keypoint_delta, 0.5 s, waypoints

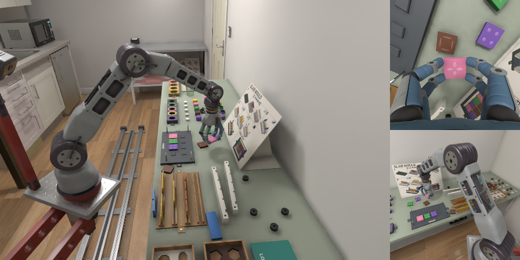R 76 647 1029, 0 100 0, 80 0 60, 40, tips 18 -28 146, 18 28 146, -18 28 146, -18 -28 146. Base. Camera 708, -1 50 86, 100 1 0

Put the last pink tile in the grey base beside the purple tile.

R358493450502500525494500474t500511497i500482495m500482495r500519494 B500500500
